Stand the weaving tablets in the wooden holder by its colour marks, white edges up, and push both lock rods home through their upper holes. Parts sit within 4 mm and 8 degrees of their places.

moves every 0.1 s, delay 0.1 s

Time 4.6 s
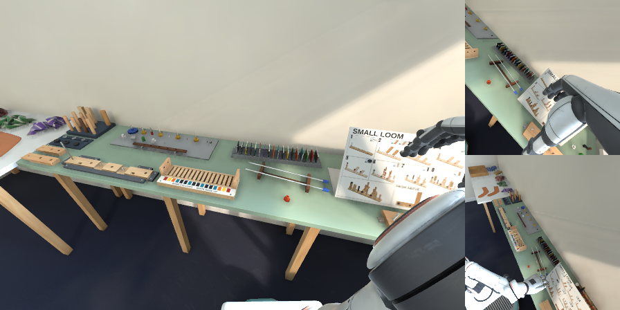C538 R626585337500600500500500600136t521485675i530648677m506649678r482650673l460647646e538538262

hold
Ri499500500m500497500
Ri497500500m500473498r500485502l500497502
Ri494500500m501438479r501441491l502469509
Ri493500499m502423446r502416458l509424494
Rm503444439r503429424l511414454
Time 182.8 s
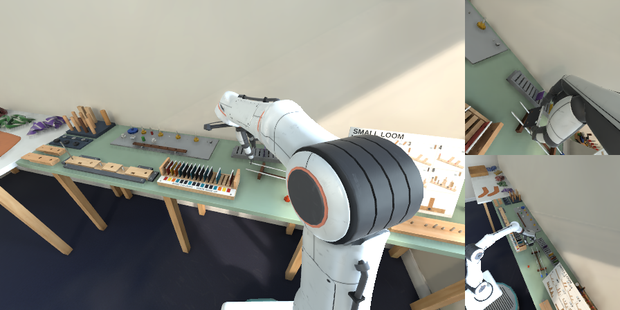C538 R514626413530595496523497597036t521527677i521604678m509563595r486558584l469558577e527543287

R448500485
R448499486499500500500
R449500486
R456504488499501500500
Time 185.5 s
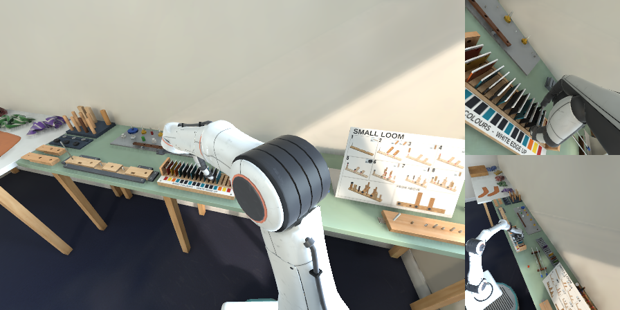C538 R478647404529595494524498597036t521527677i521604678m509563595r486558584l469558577e513549295

R501500499
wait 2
Rt500504500i501496500m500500499r500501499l500500499
Rt500501500i500499500m500500499r500501500l500500499
Rt500499500i500501500m500500501r500499500l500500501
Rt500499500i500501500m500500501r500499500l500500501
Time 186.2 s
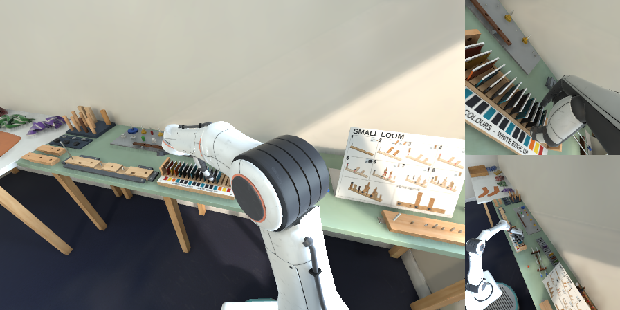C538 R478648404529595494524498597037t521525677i521605678m509563595r486558584l469557577e513548295

Rt500498500i500502500
Rt500497500i500502500
Rt500495500i500506500m500500501r500500502l501500501
Rt500492500i500510500m500499505r500499503l501500502
Rt500494500m500499507r500498504
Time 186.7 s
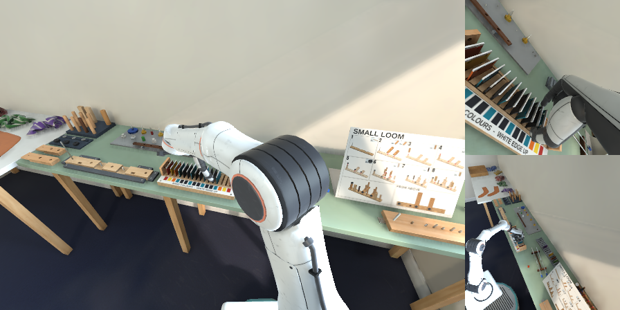C538 R478647404529595494524498597043t521522677i521609678m509563596r486558585l469557577e513548295

Rm500499507r500498504l500500502
Rm500500505r500500503l500500502
Rm500500503r500500503l500500502
R501498500r500500503l500500502
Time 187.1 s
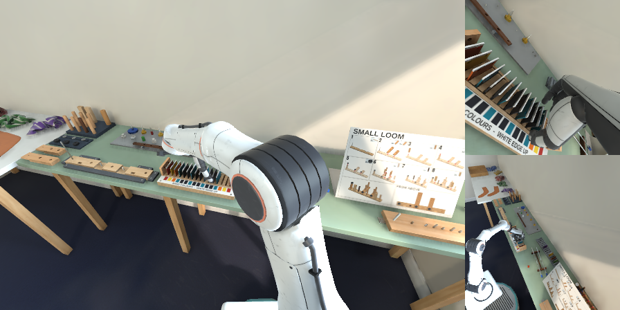C538 R478648404529595494524498597051t521517677i521616678m509562604r486556590l469557580e513549295

Rm500500501r500500503l500500502
R501498499l500500502
R501498499r500501502l501499502
R501495499
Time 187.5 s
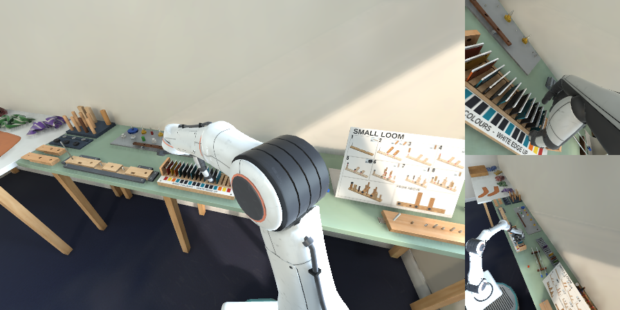C538 R478647404529595494524498597051t521516677i521616678m509562605r486556593l469557583e513548295

R501487499
R501478499l500499501
R504473500
R510474502500500501500
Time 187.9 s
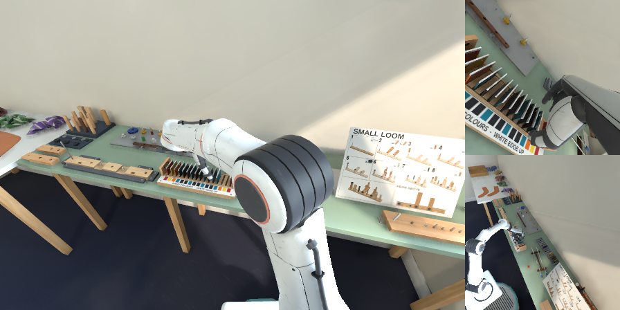C538 R478641404529596495524498597051t521516677i521616678m509562605r486557594l470556584e515547293

R523481507500500502500
R535491511501500503500
R544497515501500503500
R549498516501500504500
